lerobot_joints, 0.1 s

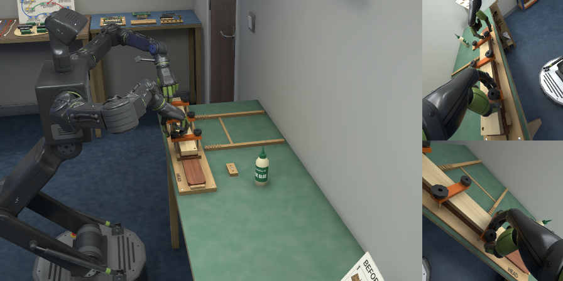R joints 120 55 -111 135 68 -69 77, 405 -161 102, 0 0 -100, 99 15 0, 37, tips 15 20 124, 24 73 125, 6 72 125, -10 40 66, -21 39 60. L joints 114 60 -109 115 119 -54 -31, 407 160 102, 0 1 -100, -22 98 1, 37, tips 15 -21 125, 24 -72 125, 7 -73 125, -10 -40 66, -21 -39 60. Torso joints 339. Base. Camera 235 -1685 916, 17 86 -48, 98 -20 0
{"right_j1.pos": 120.1, "right_j2.pos": 55.1, "right_j3.pos": -111.5, "right_j4.pos": 135.5, "right_j5.pos": 68.1, "right_j6.pos": -69.3, "right_j7.pos": 77.2, "right_grip.pos": 39, "right_thumb_x.pos": 14.6, "right_thumb_y.pos": 20.5, "right_thumb_z.pos": 123.9, "right_index_x.pos": 24.1, "right_index_y.pos": 72.7, "right_index_z.pos": 125.4, "right_middle_x.pos": 5.9, "right_middle_y.pos": 72.4, "right_middle_z.pos": 125.5, "right_ring_x.pos": -9.9, "right_ring_y.pos": 40.0, "right_ring_z.pos": 66.0, "right_little_x.pos": -21.4, "right_little_y.pos": 39.3, "right_little_z.pos": 59.7, "left_j1.pos": 113.8, "left_j2.pos": 59.7, "left_j3.pos": -109.1, "left_j4.pos": 114.6, "left_j5.pos": 119.1, "left_j6.pos": -54.1, "left_j7.pos": -31.1, "left_grip.pos": 38, "left_thumb_x.pos": 15.2, "left_thumb_y.pos": -21.2, "left_thumb_z.pos": 124.5, "left_index_x.pos": 23.7, "left_index_y.pos": -72.4, "left_index_z.pos": 125.4, "left_middle_x.pos": 6.7, "left_middle_y.pos": -73.1, "left_middle_z.pos": 125.2, "left_ring_x.pos": -9.8, "left_ring_y.pos": -40.3, "left_ring_z.pos": 65.8, "left_little_x.pos": -21.4, "left_little_y.pos": -38.7, "left_little_z.pos": 59.6, "t1.pos": 338.6, "forward.pos": 0.0, "left.pos": 0.0, "turn_left.pos": 0.0}

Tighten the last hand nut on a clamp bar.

{"right_j1.pos": 120.1, "right_j2.pos": 55.1, "right_j3.pos": -111.5, "right_j4.pos": 135.4, "right_j5.pos": 68.1, "right_j6.pos": -69.3, "right_j7.pos": 77.2, "right_grip.pos": 39, "right_thumb_x.pos": 14.8, "right_thumb_y.pos": 20.6, "right_thumb_z.pos": 123.9, "right_index_x.pos": 24.1, "right_index_y.pos": 72.8, "right_index_z.pos": 125.3, "right_middle_x.pos": 5.8, "right_middle_y.pos": 72.8, "right_middle_z.pos": 125.0, "right_ring_x.pos": -10.0, "right_ring_y.pos": 39.8, "right_ring_z.pos": 66.3, "right_little_x.pos": -21.2, "right_little_y.pos": 39.3, "right_little_z.pos": 59.8, "left_j1.pos": 122.1, "left_j2.pos": 61.4, "left_j3.pos": -117.2, "left_j4.pos": 122.8, "left_j5.pos": 103.4, "left_j6.pos": -46.4, "left_j7.pos": -1.0, "left_grip.pos": 38, "left_thumb_x.pos": 15.1, "left_thumb_y.pos": -21.3, "left_thumb_z.pos": 124.5, "left_index_x.pos": 23.7, "left_index_y.pos": -71.7, "left_index_z.pos": 125.4, "left_middle_x.pos": 6.7, "left_middle_y.pos": -73.2, "left_middle_z.pos": 125.2, "left_ring_x.pos": -9.9, "left_ring_y.pos": -40.4, "left_ring_z.pos": 66.1, "left_little_x.pos": -21.2, "left_little_y.pos": -38.8, "left_little_z.pos": 59.6, "t1.pos": 338.5, "forward.pos": 0.0, "left.pos": 0.1, "turn_left.pos": 0.0}
